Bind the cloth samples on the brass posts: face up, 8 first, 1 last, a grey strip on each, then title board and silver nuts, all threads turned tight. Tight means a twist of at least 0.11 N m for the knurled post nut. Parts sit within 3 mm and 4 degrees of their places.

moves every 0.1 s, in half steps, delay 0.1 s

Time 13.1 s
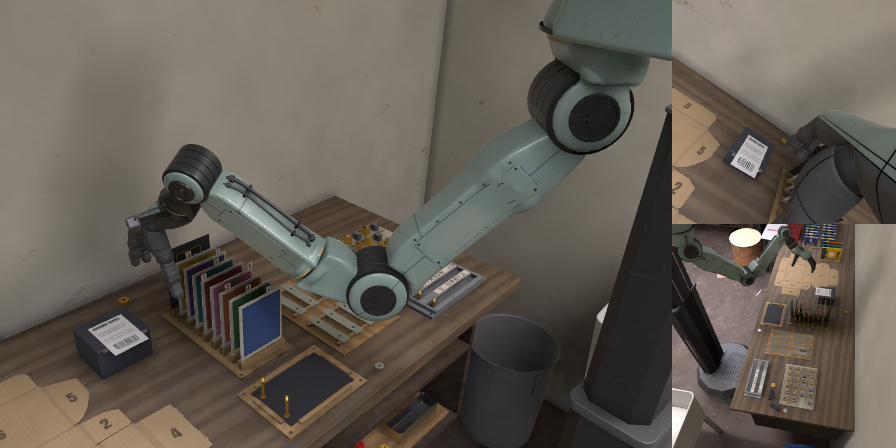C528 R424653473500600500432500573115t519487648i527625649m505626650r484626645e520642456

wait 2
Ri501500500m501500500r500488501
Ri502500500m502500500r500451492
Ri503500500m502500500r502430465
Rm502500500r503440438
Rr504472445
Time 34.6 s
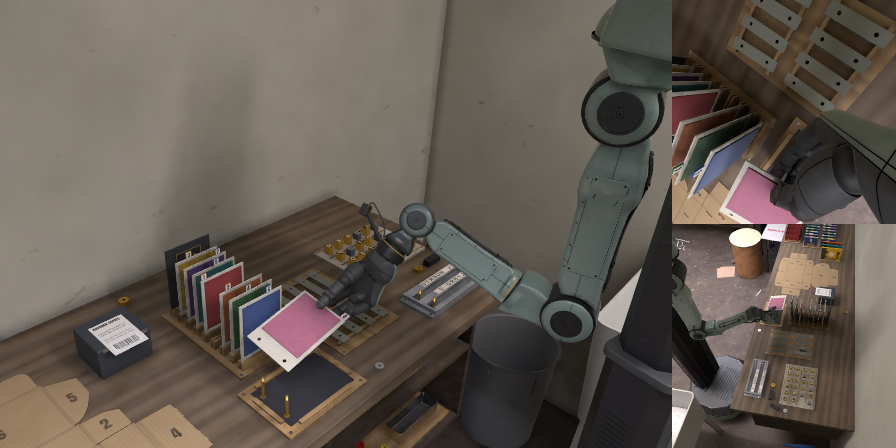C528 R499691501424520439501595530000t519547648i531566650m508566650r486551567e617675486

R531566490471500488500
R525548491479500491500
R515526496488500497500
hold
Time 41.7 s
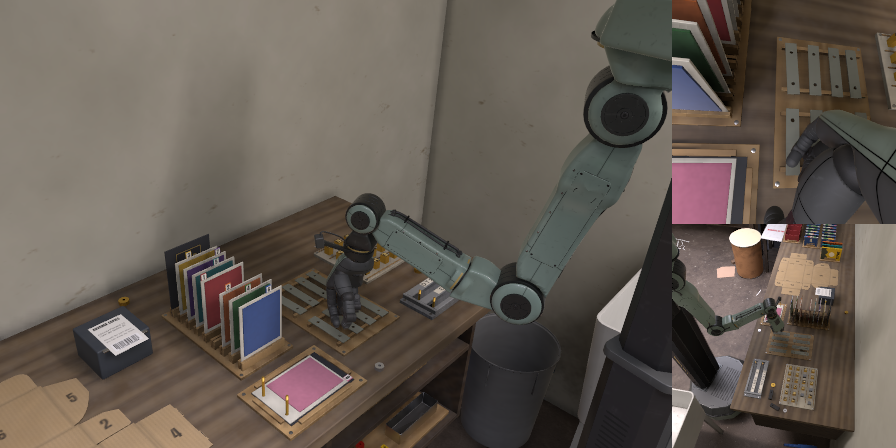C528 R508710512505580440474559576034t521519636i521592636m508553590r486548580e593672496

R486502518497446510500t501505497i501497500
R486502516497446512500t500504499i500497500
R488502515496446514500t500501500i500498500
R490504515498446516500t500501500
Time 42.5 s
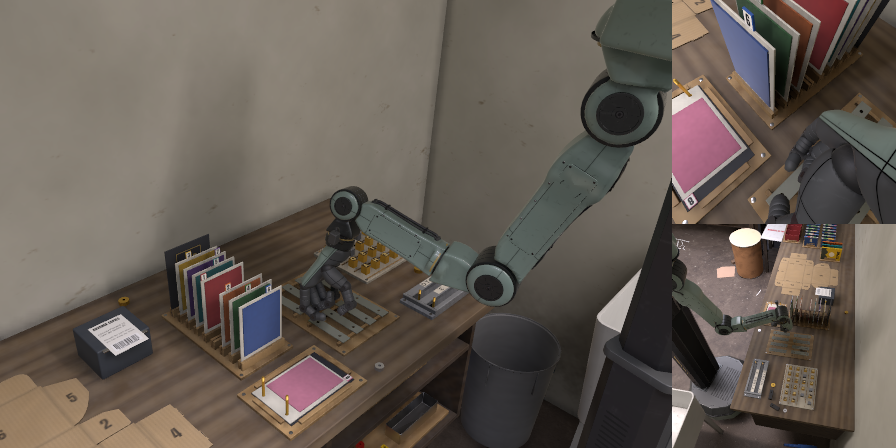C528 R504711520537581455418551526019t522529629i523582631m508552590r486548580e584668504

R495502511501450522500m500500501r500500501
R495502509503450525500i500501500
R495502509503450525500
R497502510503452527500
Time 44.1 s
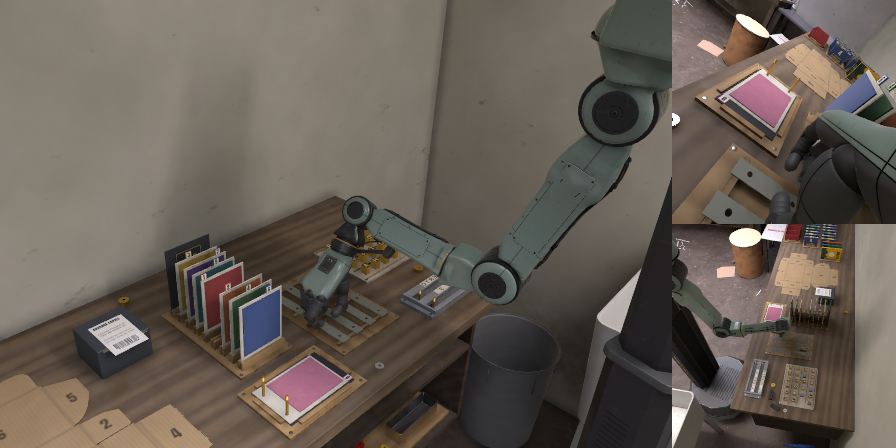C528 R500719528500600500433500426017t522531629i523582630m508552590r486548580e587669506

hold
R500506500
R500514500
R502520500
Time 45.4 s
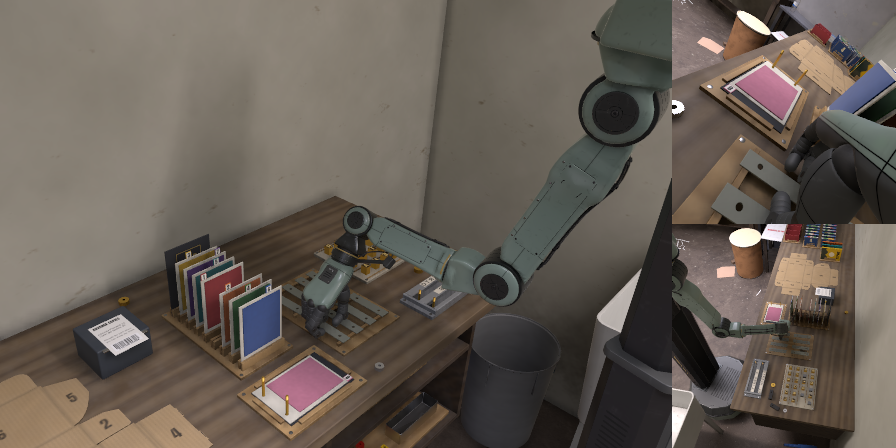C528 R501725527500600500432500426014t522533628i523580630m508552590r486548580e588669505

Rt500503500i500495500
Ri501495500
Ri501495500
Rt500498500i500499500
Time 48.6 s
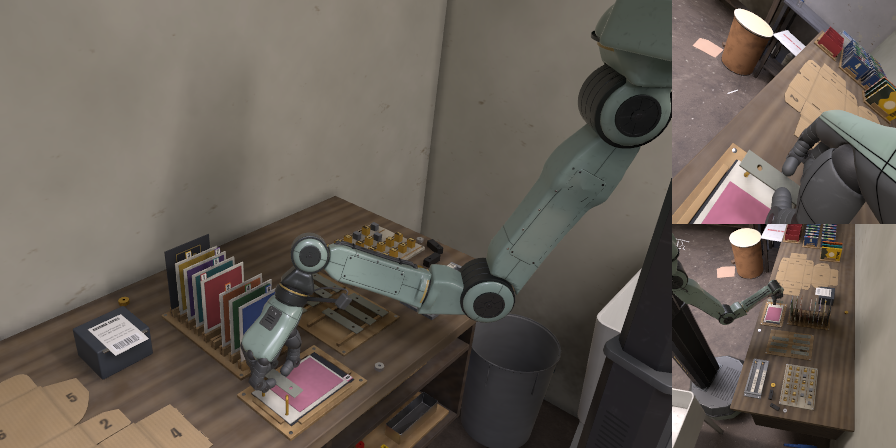C528 R476711469506600507433509427008t522536629i524573631m508553581r486550571e575666488

R495508495
R498508498
R498508498
R498508498
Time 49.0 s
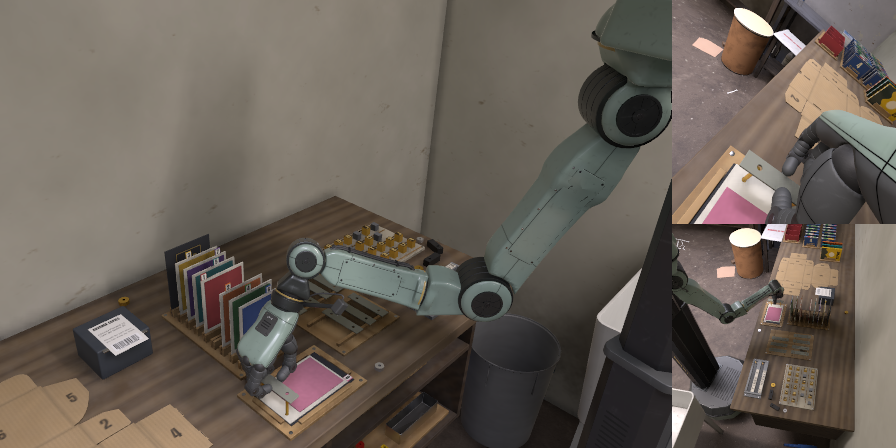C528 R475713468506600507433509427008t522536629i524573631m508553581r486550571e573665487

R500508500
R500508500
R500508500
R500506500
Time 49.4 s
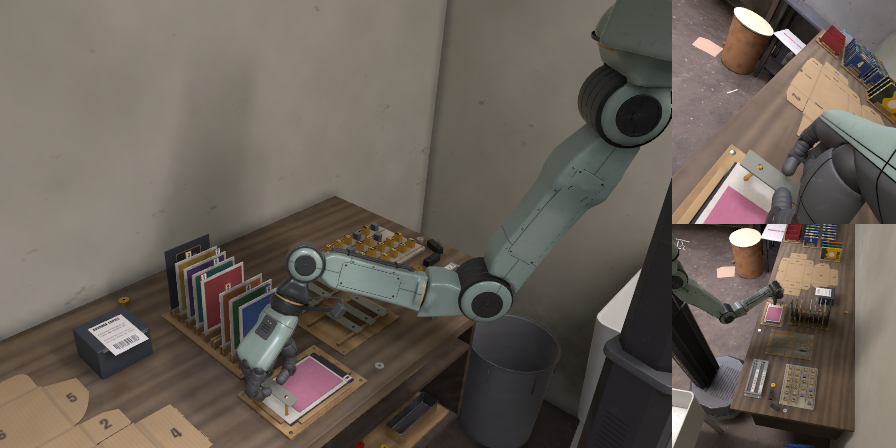C528 R475715468506600507433509427007t522536628i524573631m508553581r486550571e574665487

R500508502
R500506500
R502504498
R502504498
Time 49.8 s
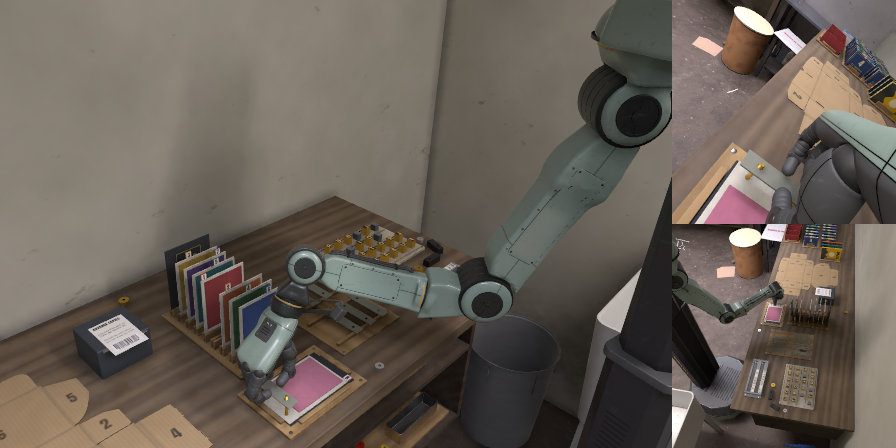C528 R475716468506600507433509427007t522536628i524573631m508553581r486550571e574665487

R500506500
R500514502496500503500
R500522502491500507500
R502520502491500509500
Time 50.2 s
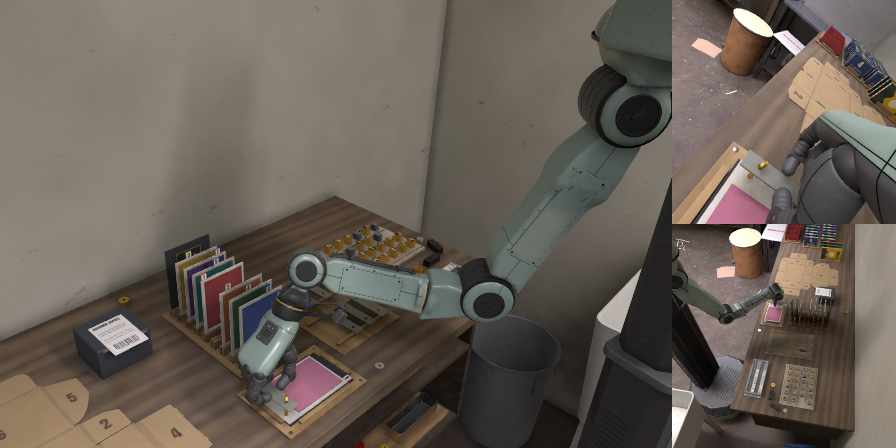C528 R475719467504600505433506426007t522536628i524573631m508553581r486550571e575666488

R502512502491500509500
R502506502
hold
R500500500500500502500
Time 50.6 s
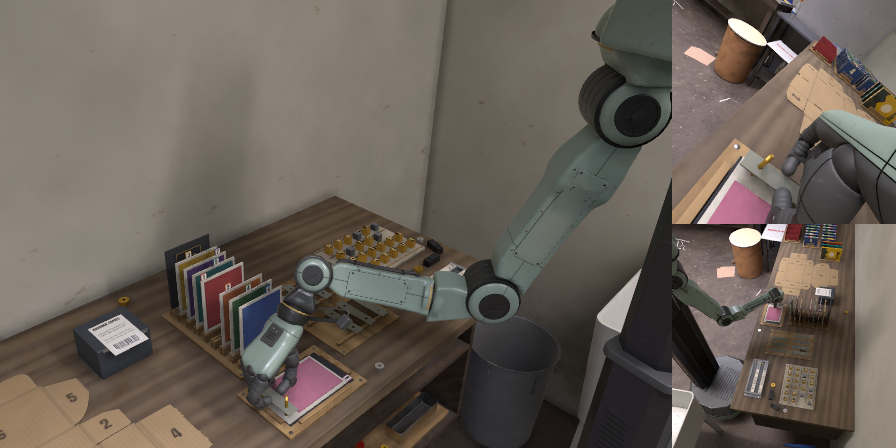C528 R475721468499600500432499426007t522536628i524573631m508553581r486550571e578667489

hold
hold
Rt500502499i500497498
Rt500501500i500499500
Rt500499500i500501500
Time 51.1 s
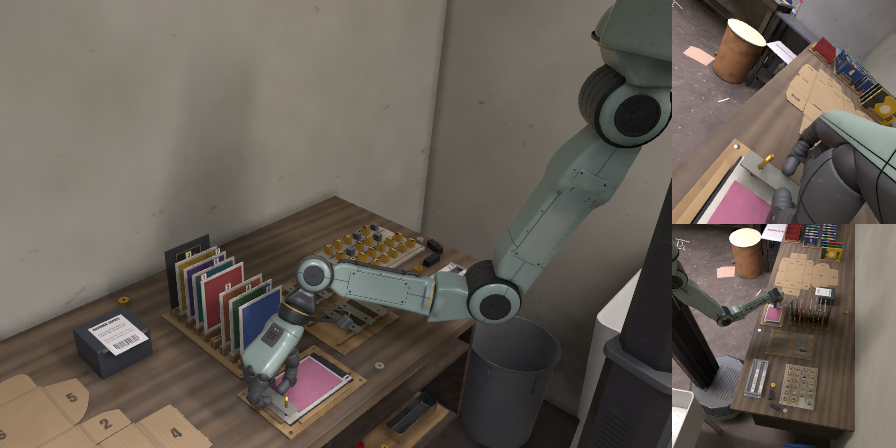C528 R475721468498600500432499426007t522536628i524573631m508553581r486550571e578667489

hold
Rt500498500i500501500
Rt500497500i499505500m500500503r500499502
Rt500494501i499507500m500500505r500499505
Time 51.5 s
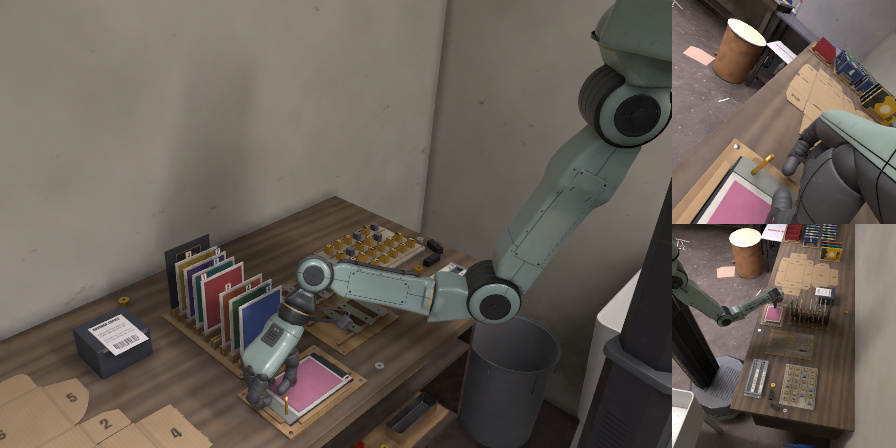C528 R475721468498600500432499426009t522535628i524574631m508553581r486550571e578667489

Rt500496500i499506499m500500507r500499506
Rt500499500r500499505
Rm500500503r500499504
R500498500m500500502
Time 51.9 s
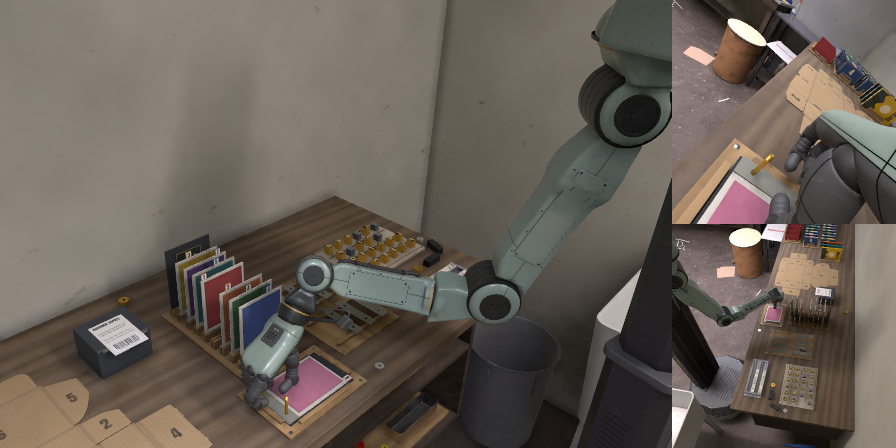C528 R475721468498600500432499426017t522530629i523581631m508552587r486549576e578667489

R500484500r500500503
R500464500
R502444500500502500500r500500501
R504436502500506498500r500500499
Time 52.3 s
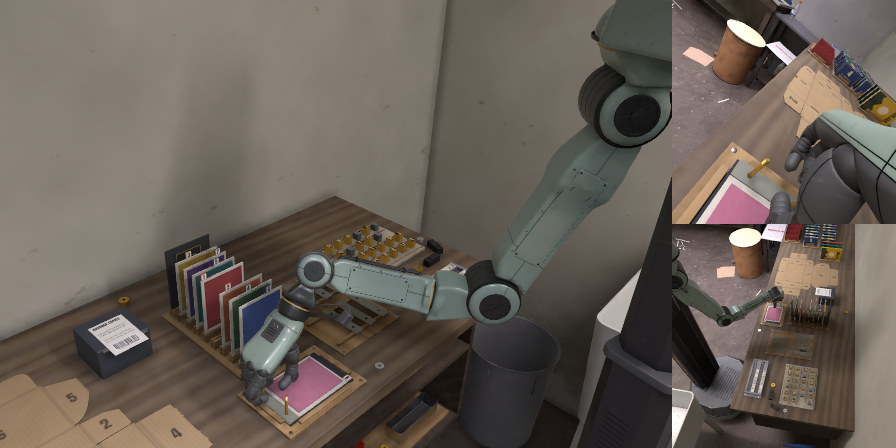C528 R475717468498600500432499426016t522531629i523581630m508552589r486548580e578667489

R507440507500516498500
R509452511500526500500
R509464509498524500500
R507474507498518500500
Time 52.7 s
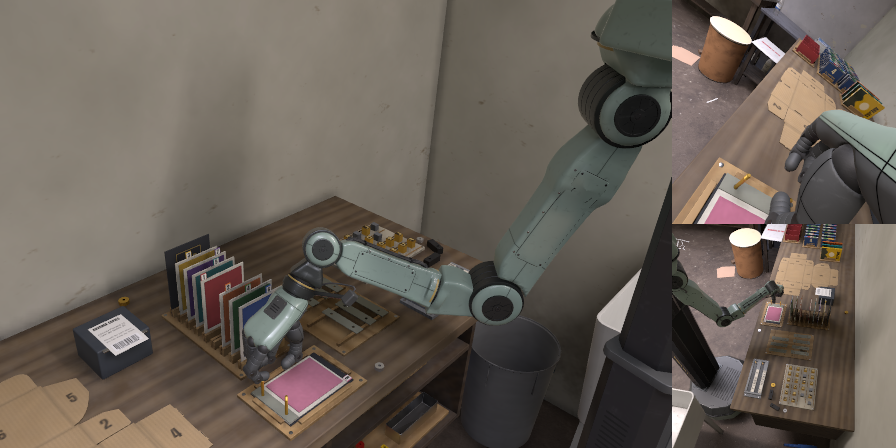C528 R476705469498600500424499435016t522532629i523581630m508552589r486548580e580668488

R505486505500510500500
hold
hold
hold
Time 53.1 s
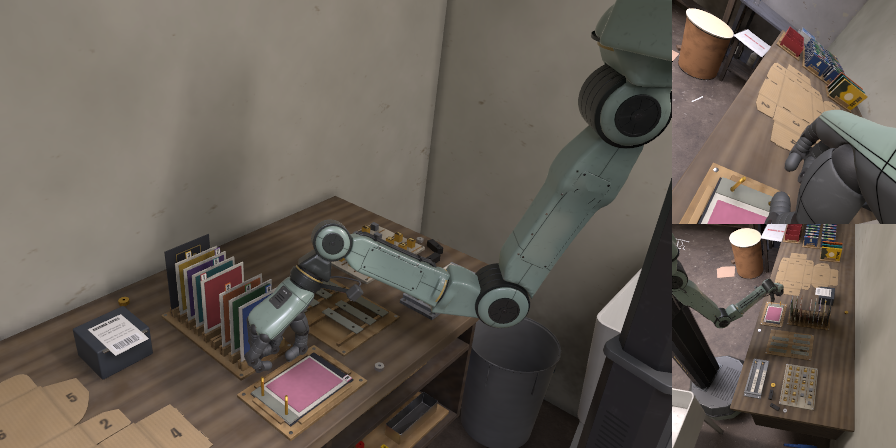C528 R478701470498600499419498442016t522532629i523581630m508552589r486548580e582669488

Rt500499502i500502503m500500501
Rt501492510i500510512m499501513
Rt501480519i501526519m498512537
Rt501468518i505536515m499545555
Rt498466509i506531506m501569545
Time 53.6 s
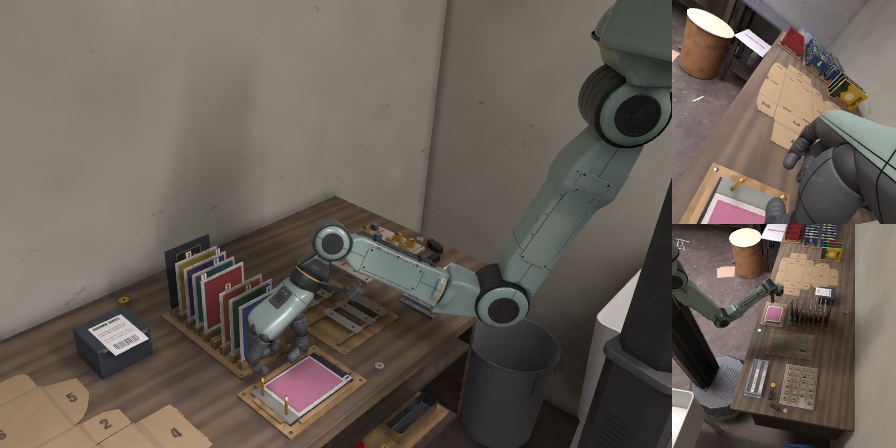C528 R478701470498600499419498442032t523523639i523594644m507553606r486548580e582669488

Rt497477501i507516500m502552522
Rt497489498i504506499m502530502
Rt498495499i502501500m501512499
hold
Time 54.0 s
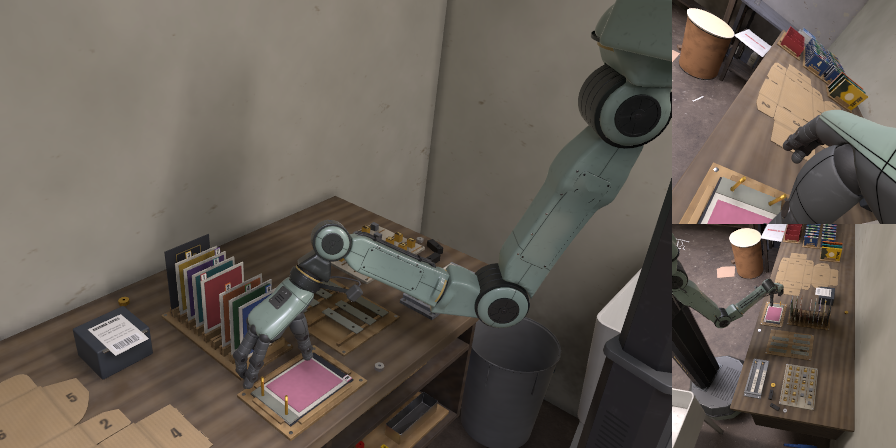C528 R477701470498600499419498442113t520489648i530625649m508617650r486548580e582669488

Rm500504500
R498498502500502500500t500507501i500498501m500496500
R498490504500506498500t500511501i500495500m500492500
R493480507500512498500t500513501i500492500m500489500
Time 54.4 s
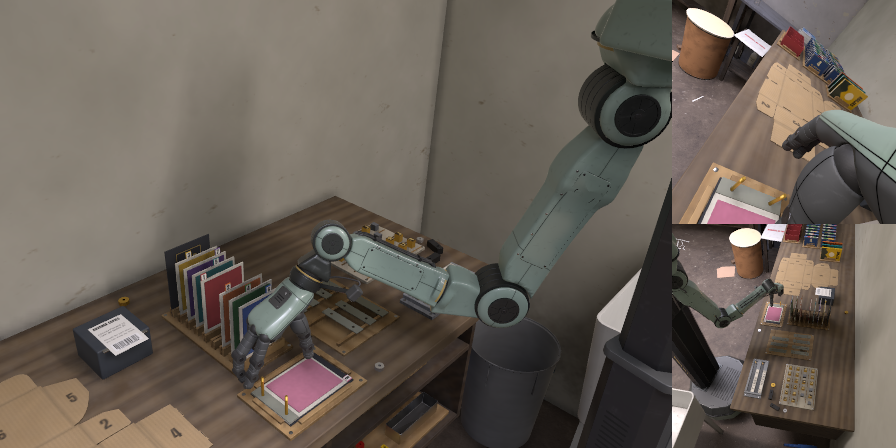C528 R477701470498600499419498442115t520489648i531624650m508624650r486548580e582669488

R488468513500520498500t500511500i500491500m500489500
R486460518500524496500t500510500i500490500m500489500
R481456522500524498500t500511500i500490500m500489500
R479458524500524498500t500511500i500489500m500489500
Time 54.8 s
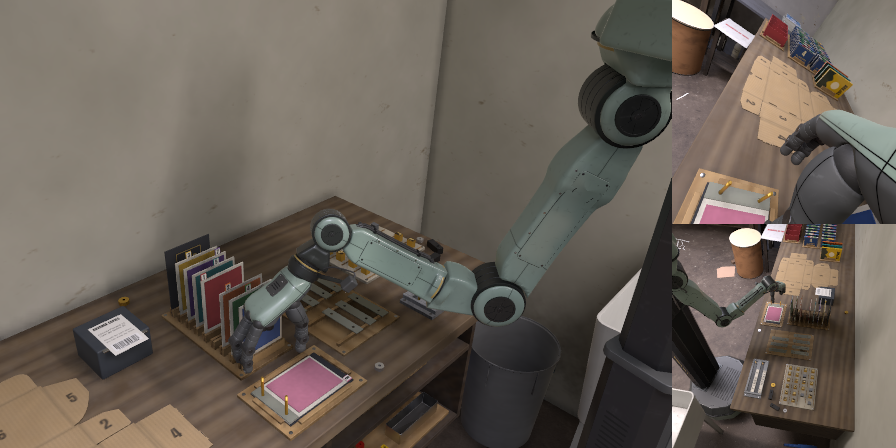C528 R475694473500600500411500454088t520504649i530613650m508610650r486548580e580668488

R479460526500524498500t500511500i500490500m500489500
R479460528500524500500t500511500i500489500m500489500
R479462528500524500500t500510500i500489500m500489500
R477462527500522500500t500509500i500489500m500489500
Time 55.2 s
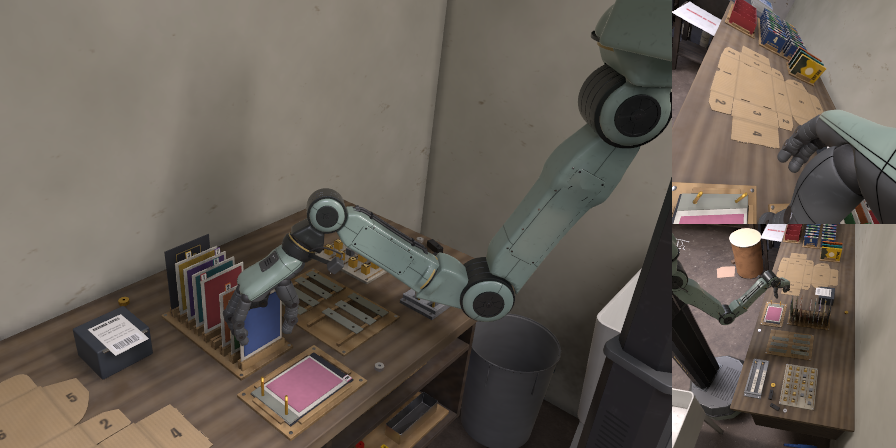C528 R471685479501600499404501471061t520518649i530599650m508596650r486548580e574666489

R476462529500520500500t500508500i500489500m500489500
R476464531500522500500t500508500i500489500m500489500
R474468531500522502500t500509500i500489500m500489500
R474476533502522502500t500509500i500489500m500489500
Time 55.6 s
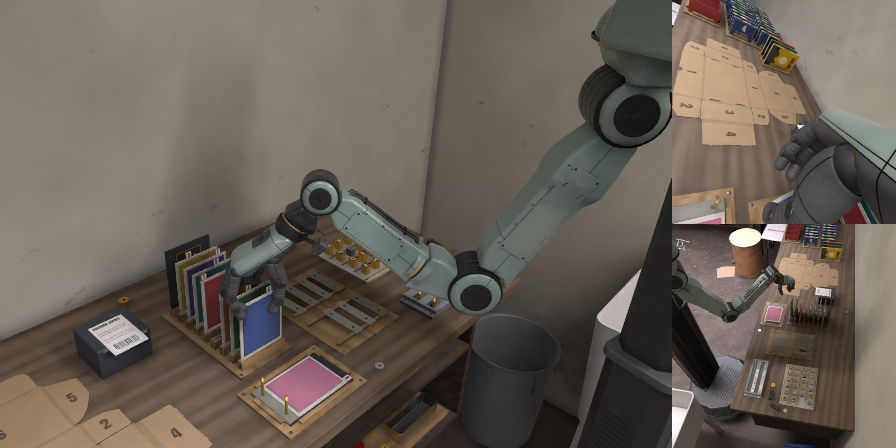C528 R466678484501600498401501485039t520527649i530587650m508584650r486548580e568663490

R471484537502524502500t500510500i500489500m500495500
R469490539500526504500t500509500i500494500m500495500
R469494541500524504500t500503500i500495500m500496500
R469498541500524504500t500503500m500497500
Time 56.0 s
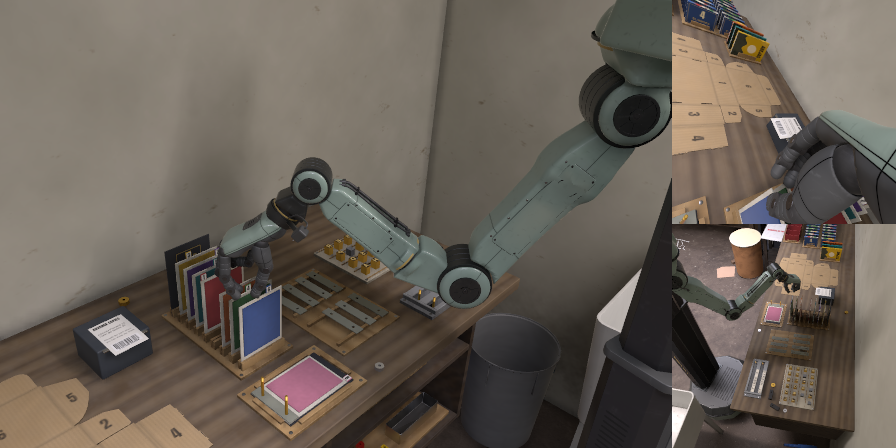C528 R459673493499600498400499506014t520539649i530572650m508573650r486548580e564660491

R469496541499524506500t500505499i500495499m500497499
R469498541499522506500t499500500i500499500m500499500
R469498541499522506500t499500500m500501500
R467496540501522506500t500499500m500501500
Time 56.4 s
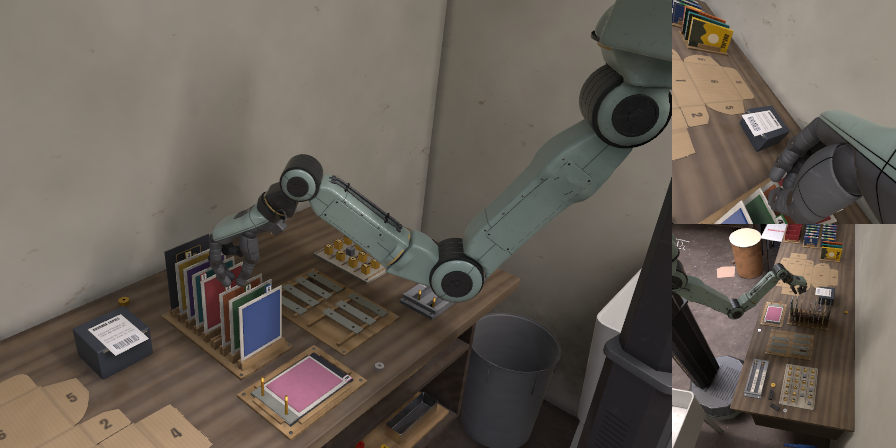C528 R452673502496600498403496523006t520544648i530568650m508569650r486548580e560658493

R469498541501522506500
R469498541499520508500
R469498541499520508500
R469498541499520508500
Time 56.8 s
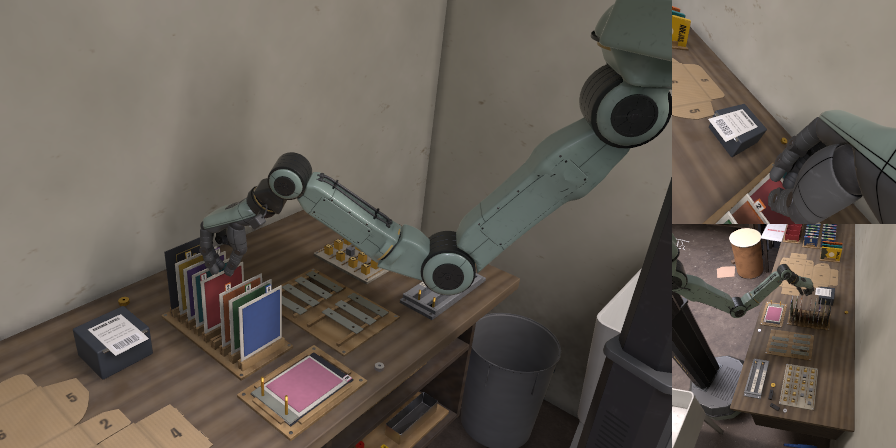C528 R446672510492600498408493537008t520543648i530569650m508570650r486548580e557655495

R469496541501520508500
R469498541501518508500
R469498539501518508500
R469498539499518508500
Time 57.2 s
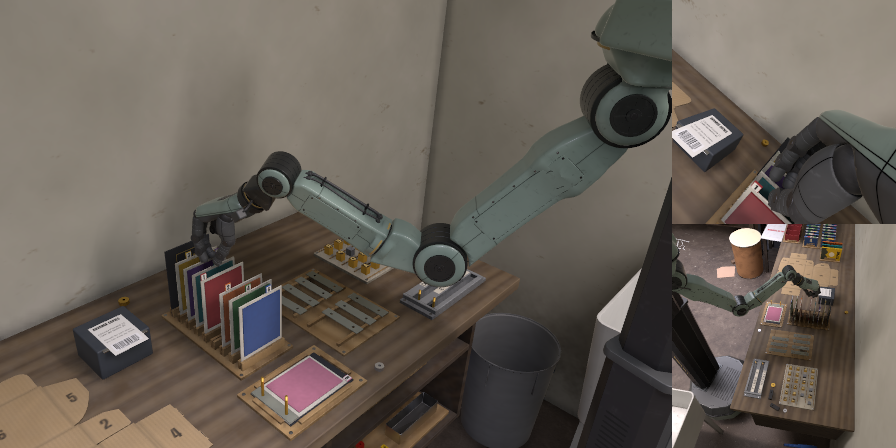C528 R439672519486599500415488551008t520543648i530569650m508570650r486548580e553652497

R471500541499518508500
R471502539501516510500
R476508531501514508500
R481514522501510506500
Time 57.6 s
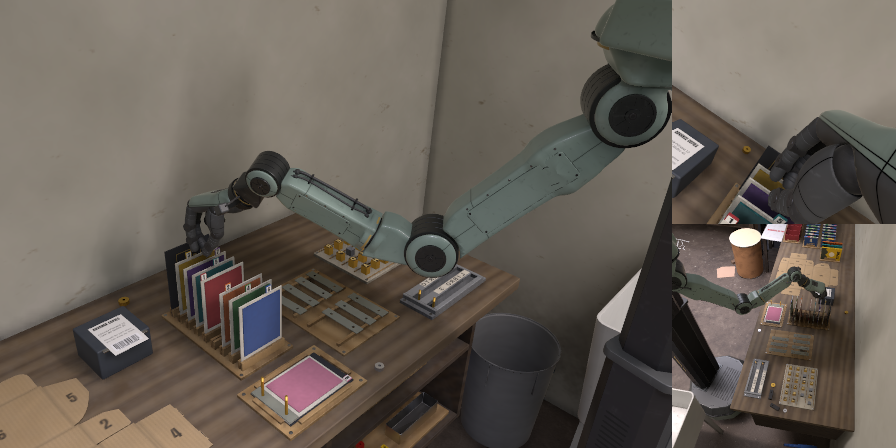C528 R431672530479598501424483563008t520543648i530569650m508570650r486548580e549648499

R490514513
R497514506
hold
hold
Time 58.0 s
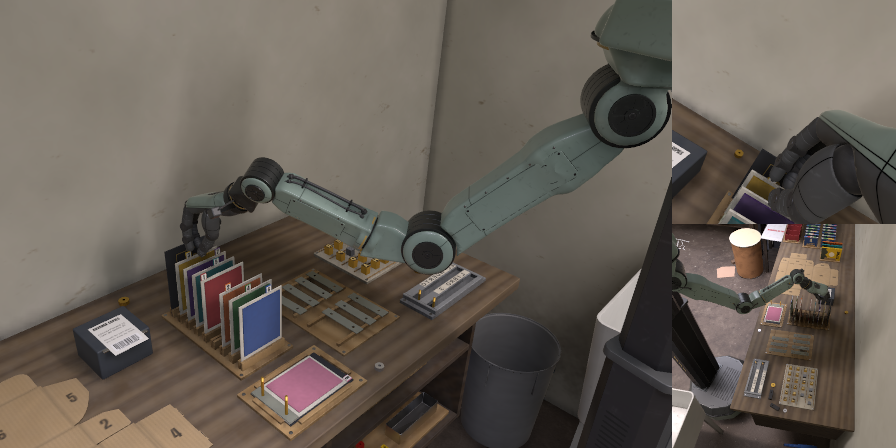C528 R428675533477597503427481566008t520543648i530569650m508570650r486548580e548647499

hold
R502518500
R502536500500502500500
R502542500
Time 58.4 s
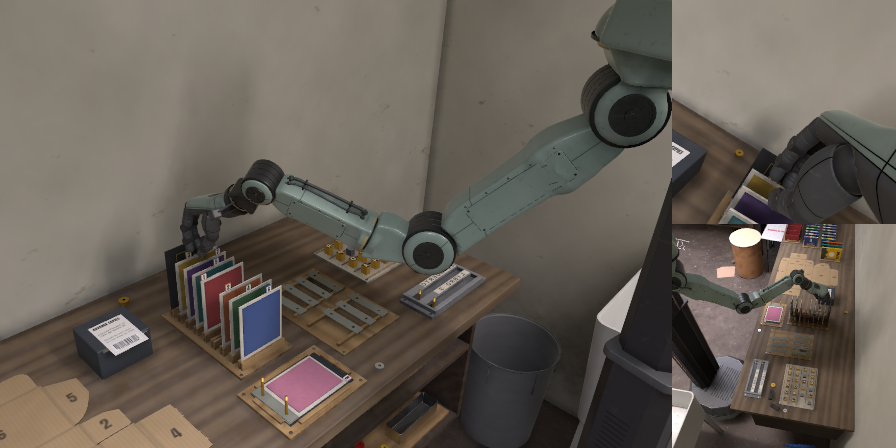C528 R428676533477597503427481566008t520543648i530569650m508570650r486548580e548648499

R500538500
R500532500
R500522500
R500512500
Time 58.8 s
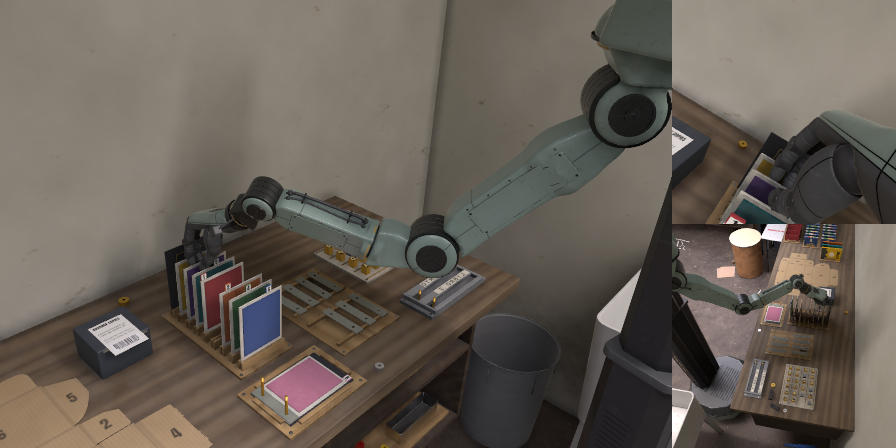C528 R428685533477597503428481567008t520543648i530569650m508570650r486548580e550649499

R502506500
Rt499498501
hold
Rt499499501i500497500m500499500
Rt499503501i500494500m500496501
